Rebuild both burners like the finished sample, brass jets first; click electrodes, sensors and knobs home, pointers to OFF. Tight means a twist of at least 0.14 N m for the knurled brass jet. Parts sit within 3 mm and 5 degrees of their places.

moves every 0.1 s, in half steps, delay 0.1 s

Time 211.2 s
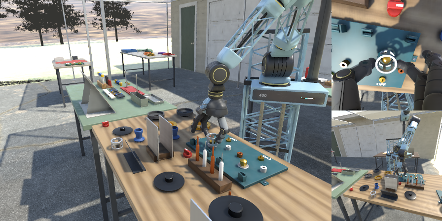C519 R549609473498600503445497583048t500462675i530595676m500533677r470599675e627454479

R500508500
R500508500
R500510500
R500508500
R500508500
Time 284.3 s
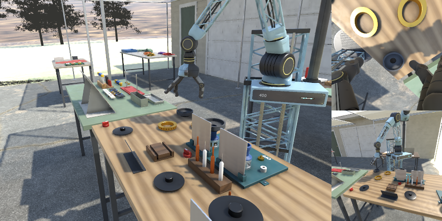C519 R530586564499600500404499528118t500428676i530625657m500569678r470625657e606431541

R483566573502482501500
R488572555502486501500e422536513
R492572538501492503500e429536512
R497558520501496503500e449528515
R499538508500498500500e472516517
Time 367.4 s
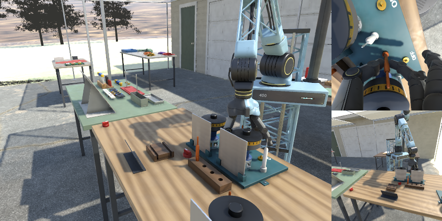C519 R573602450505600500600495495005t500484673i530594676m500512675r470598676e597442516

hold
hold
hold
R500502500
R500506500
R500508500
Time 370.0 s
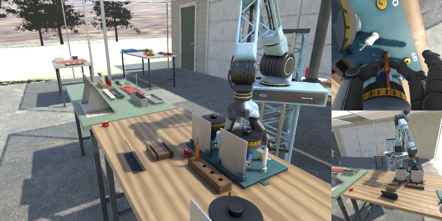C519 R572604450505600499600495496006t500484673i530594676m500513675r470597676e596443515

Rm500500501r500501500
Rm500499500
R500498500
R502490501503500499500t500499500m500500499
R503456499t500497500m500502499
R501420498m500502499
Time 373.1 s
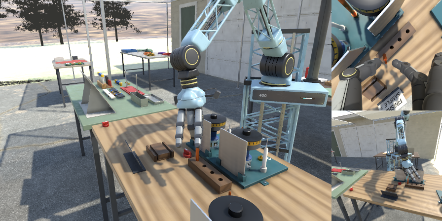C519 R527590437516598485464491407026t500474676i530618663m500523678r470625657e586452508

R500562500t500501500i500507493m500499500
R500558500t500501500
R500546500t500510496i500506494m500484494r500497503
R501530503t500501500i500507494m500499500r500501500
R499520502t500501500m500498500r500500499
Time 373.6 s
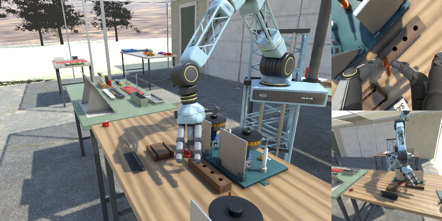C519 R527604437516598485464491407014t500479674i530618663m500516675r470624658e580459505

R500510500t500512496i500503497m500483493r500498502
Rt500522491i500496503m500467484r500493506
Rt500497501i500503497m500504502r500503497
Rt500505499i500504496m500492498r500502498
Rt500520491i500503497m500472485r500500499
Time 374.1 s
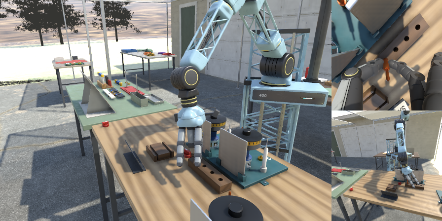C519 R527606437516598485464491407010t500480674i530618663m500514676r470621661e579460504

Rt500534481i500498501m500452466r500492506
Rt500537477i500496503m500450460
Rt500538477i500496503m500448459r500492506
Ri500498502r500492505
Ri500499501r500492505
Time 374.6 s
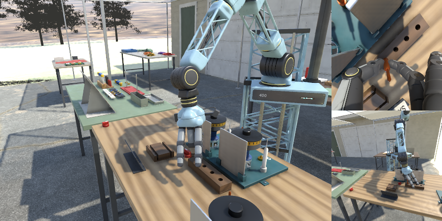C519 R527606437516598485464491407005t500483673i530609669m500512675r470613666e579460504

Rr500492505
Ri500499501r500492505
R500496500r500492505
R500482500r500491504
R500462500
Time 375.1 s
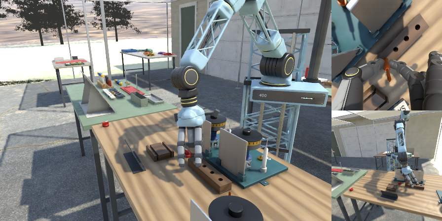C519 R527605437516598485464491407005t500483673i530608670m500512675r470601674e579460504

R500430500
R501404503
R503390510500504500500
R507390520500512500500
R516394542503526499500
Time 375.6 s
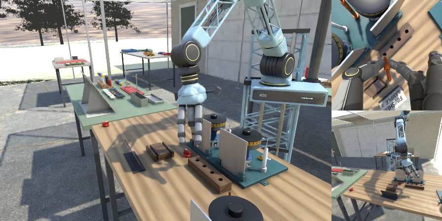C519 R528583438515598484462491408005t500483673i530608670m500512675r470595676e587450510

R527400566503538499500
R535420588501550498500
R540446605501558496500
R542472614503564497500
R545490618503568497500
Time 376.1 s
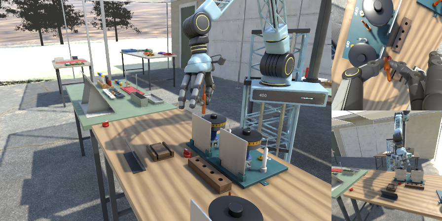C519 R536562460508598479426492433005t500483673i530608670m500512675r470595675e608433527

R549502619503570497500
R547512620501570496500
R542532610501562496500
R536556597503554497500
R525576569503540497500
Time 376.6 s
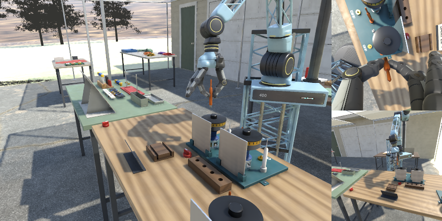C519 R549566491497597478401495489005t500483673i530608670m500512675r470595675e628424545

R516590542503524499500
R507590520502510501500
R504582506
R502562501500500500500
R500540500
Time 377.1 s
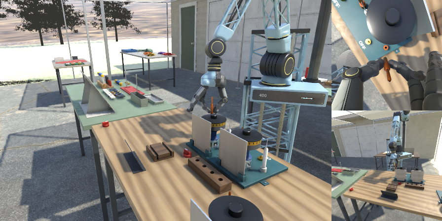C519 R552589499495598479400496506005t500483673i530608670m500512675r470595675e620427540

R501518503
R502506501
R500500500
hold
hold
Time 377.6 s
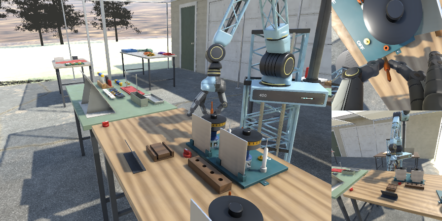C519 R552593499494598479400496506005t500483673i530608670m500512675r470595675e615429537

hold
R501502492
R500508483502500501500
R498516471501500503500
R496522464500500504500
R496524471500500504500
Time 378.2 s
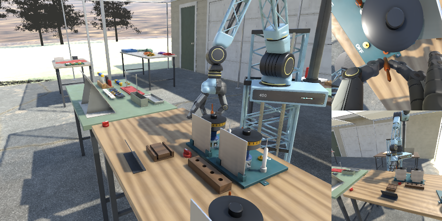C519 R551595495493598480400494506005t500483673i530608670m500512675r470595675e613430535

R499524480
R500518489
R499510497
hold
hold
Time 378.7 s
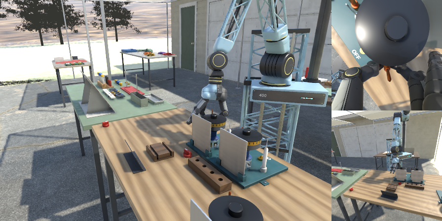C519 R551600491492598480400493506005t500483673i530608670m500512675r470595675e609432530

hold
R500500500
R500502500
R500504500
R500506500
R500508500
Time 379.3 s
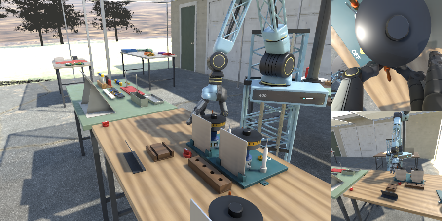C519 R551601491492598480400493506005t500483673i530608670m500512675r470595675e608433530

R500510500
R499510502
R500510500
R500508500t500536479m500447458r500499501
hold
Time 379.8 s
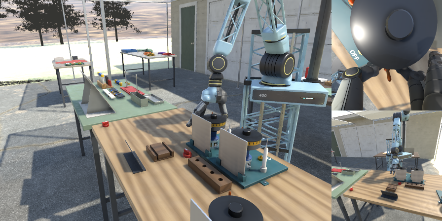C519 R551603491492598480400493506005t500483673i530608670m500512675r470595675e605434530

R502500501
hold
hold
R500502500
R500506500
R500510500
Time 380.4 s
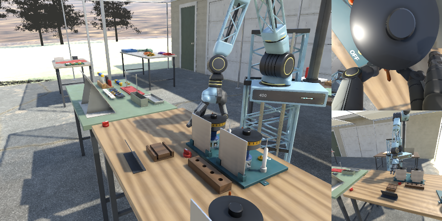C519 R551604491492598480400493506005t500483673i530608670m500512675r470594676e605434530

R500510500
R500514500
R500518500
R500522500t500537478m500448460
R501524498
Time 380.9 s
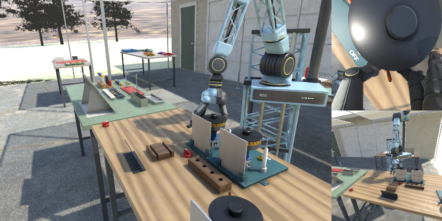C519 R551605491492598480400493506005t500483673i530608670m500512675r470594676e603435530

R501526498
R498502499500500500500
R498500499
hold
hold
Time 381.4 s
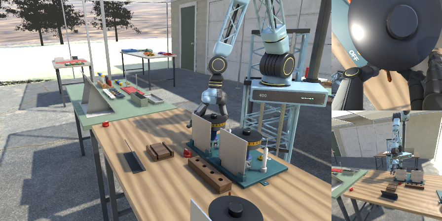C519 R551605491491598480400493506005t500484673i530608670m500512675r470594676e604435530

hold
hold
R500500500
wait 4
Rt500522490m500467482
Rt500502499m500496499
Rt500499500m500499500
Rm500500499
Rt500500499m500500499
hold
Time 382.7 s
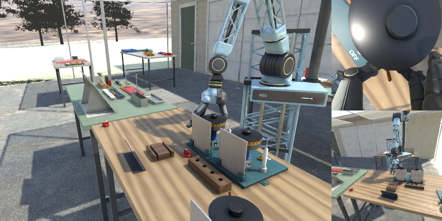C519 R551604491491598480400492506010t500481673i530608670m500515676r470594676e604434530

R500494500t500498500m500501500
R500480500t500497500m500502500
R501458498t500497500m500502500
R500428500i500501499m500502500r500502499
R499406497502502501500t500497501i500508494m500505501r500515492
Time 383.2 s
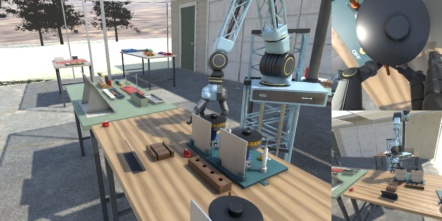C519 R551598491491598480400492506015t500478673i530608670m500517676r470594676e608432531

R496398494503504499500t500497502i500512491m500506502r500520489
R487410484505512498500t500494502i500511491m500508502r500520488
R474432473510524497500t500491501i500509492m500510501r500515489
R465450461511534498500t500489501i500506495m500511501r500511491
R455472449512542496500i500505496m500509500
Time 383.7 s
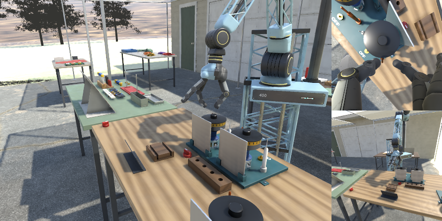C519 R547575487490598485402493519033t500471675i530621660m500527678r470619662e626426537

R449488442515550493500
R443500436516554491500r500502498
R438506432517558489500e441546412
R433510428516564487500t500499500e416554423
R432522432512564485500e402560437
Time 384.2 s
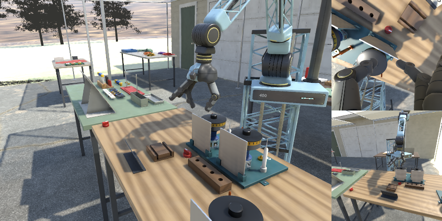C519 R532573471496600503422495563046t500465676i530625657m500534678r470624657e618434517

R440540439509556486500e402564448
R455560455506542489500e418564452
R472578472502528494500e440556456
R486588486499514497500
R498590495498504499500
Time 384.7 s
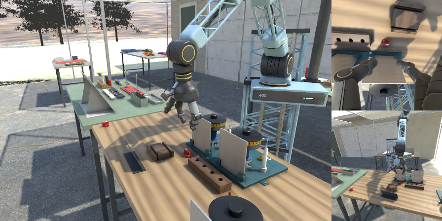C519 R520588458510599510454496589047t500464676i530625657m500534678r470624657e594451502

R500586500
R502576501
R502558501
R501538503
R499520502
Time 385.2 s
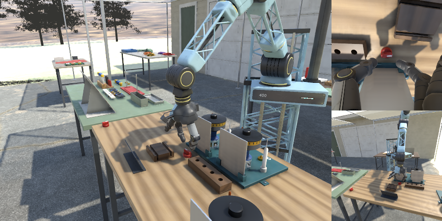C519 R520608458510599509454497589047t500464676i530625657m500534678r470624657e586461495

hold
hold
hold
R500506500
R500514500t500501500m500499500
R500526500t500501500
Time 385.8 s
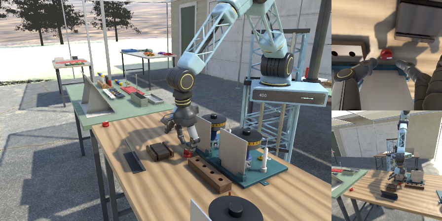C519 R520610458510599509454497589047t500464676i530625657m500534678r470624657e585462494

R502532501t500503499i500499501m500495499r500498502
R500528500t500501500i500500499m500499500r500501500
R500520500
Rt500504500i500499501m500494499r500498502
Rt500500501i500503497m500499500r500499500
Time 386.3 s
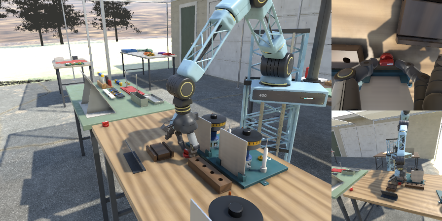C519 R520617458510599509454497589043t500466675i530621660m500532678r470625657e583466492

Rt500501500m500499500
R500500500t500505499i500501499m500494499r500498502
Rt500503500i500503497m500498501r500502499
Rt500504500m500497501
Rt500501500m500499500r500501499
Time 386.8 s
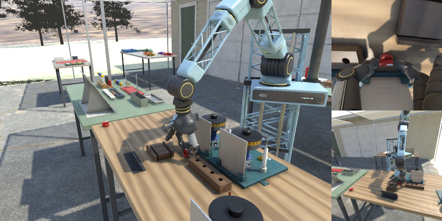C519 R520617458510599509454497589034t500469675i530620661m500527677r470624658e583466492

Rt500505499i500502498m500491497r500497502
Rt500509497i500498502m500485494r500493506
Rt500510497i500494505m500484495r500493506
Rt500511497i500493505m500484495r500492506
Ri500492506r500492506
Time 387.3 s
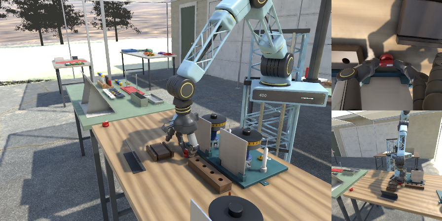C519 R520617458510599509454497589031t500471675i530618663m500525677r470619662e583466492

Rr500492506
Ri500494504r500492505
Ri500497502r500492505
R500498500r500493504
R499484502i500499501r500492504
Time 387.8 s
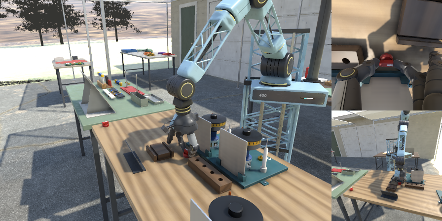C519 R520617458510599509454497589031t500471675i530607671m500525677r470607670e583466492

R499466504
R495436513500490500500i500499500r500494503
R488414527500476500500r500494502e521452546
R477400549500458500500e519444563
R468402567502442501500e514446570
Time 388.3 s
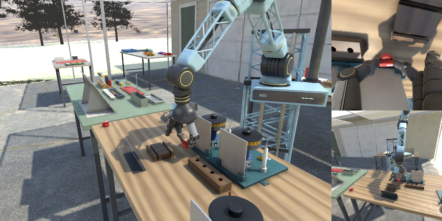C519 R518604461509599509447497585031t500471675i530603673m500525677r470597675e587459498

R461422581502430501500
R460448590501424498500
R461482588501428498500
R464510578503436499500
R474538557503450499500
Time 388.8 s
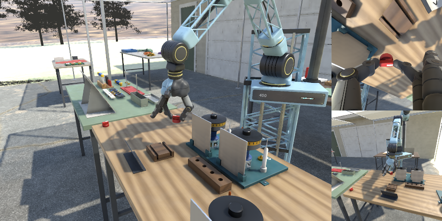C519 R508587483501599513407496537031t500471675i530601675m500525677r470594676e588447517

R481556538500466500500
R490574520500484500500
R497584507500496500500
R500582500
R502570501
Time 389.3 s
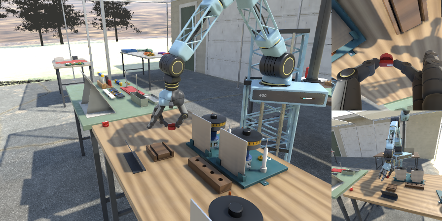C519 R504606493498599513401497510031t500471675i530601675m500525677r470594676e577455517

R502548501
R502528501
R500512500
hold
hold
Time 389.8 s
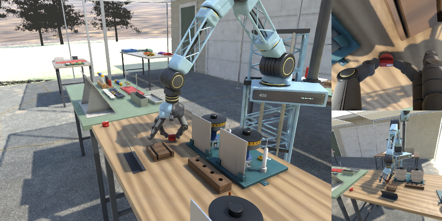C519 R504615493498599513401496510031t500471675i530601675m500525677r470594676e574459514

hold
R503500499
R501504498
R500506500
R500508500
R500508500
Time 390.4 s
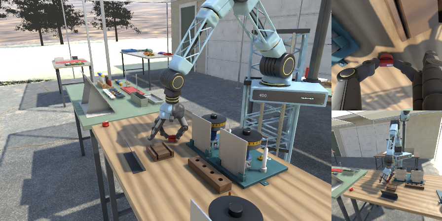C519 R504616493498599513401496510031t500471675i530601675m500525677r470594676e574459514

R500508500
R500506500
R500500500
hold
hold
hold
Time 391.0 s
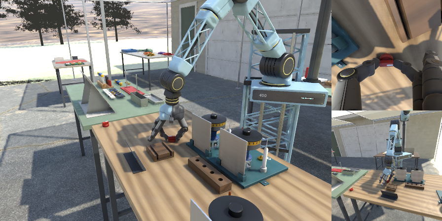C519 R504617493498599513401496510031t500471675i530601675m500525677r470594676e573460514

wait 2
Rt500509498i500506497m500486496
Rt500504499i500503499m500494499
Rt500499500i500499500m500499500
Rm500501500
Rt500499500i500498501
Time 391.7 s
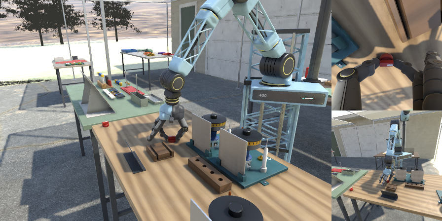C519 R504617493498599513401496510033t500470675i530601675m500526678r470594676e573460514

Rt500499500m500501500
Rt500497500i500510494m500503500r500507497
Rt500497500
Ri500510494r500507497
Ri500514491m500502500r500514492
